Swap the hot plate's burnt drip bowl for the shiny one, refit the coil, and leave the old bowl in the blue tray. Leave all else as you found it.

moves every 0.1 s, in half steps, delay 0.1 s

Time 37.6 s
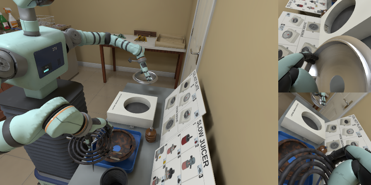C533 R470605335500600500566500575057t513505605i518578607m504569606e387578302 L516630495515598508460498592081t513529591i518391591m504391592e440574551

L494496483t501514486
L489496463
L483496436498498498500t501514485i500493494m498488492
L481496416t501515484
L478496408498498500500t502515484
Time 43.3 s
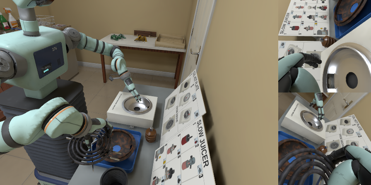C533 R470605335500600500566500575057t513505605i518578607m504569606e387578302 L497627436536592516453503588081t513521598i518401598m503400599e458590523

L493486507503500496500
L496494503502500498500
hold
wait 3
L498498502
L498500502
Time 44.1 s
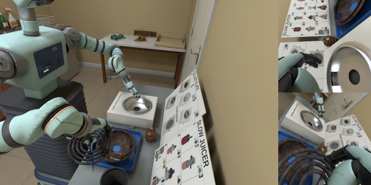C533 R470605335500600500566500575057t513505605i518578607m504569606e387578302 L496625437538591518453502588081t513521598i518401598m503400599e459590523

hold
hold
L498496500
hold
R499496508 L499496508498502500500
R503500522 L499494520496506499500
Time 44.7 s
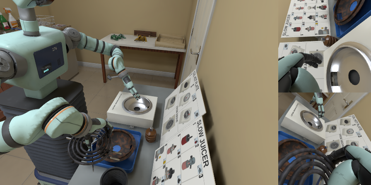C533 R470605335500600500566500575057t513505605i518578607m504569606e387578302 L496625437538591517454503588081t513521598i518401598m503400599e458590524

R510502543 L499492538491512495500
R517506568 L498490559487518492500
R522508588498498498500 L498484575487518492500
R523510596e556530529 L499484581489514493500
R525512596 L501484581494510497500
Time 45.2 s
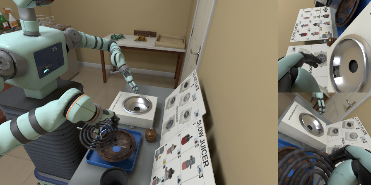C533 R475608354500600499566500575057t513505605i518578607m504569606e397583307 L496622453545589502467515593081t513521598i518401598m503399599e446582543

R525512596 L500484579
R525512594498500498500 L500482577
R523512594 L500484577
R523510596 L500484577
R523510596500500498500e558524559 L500484577
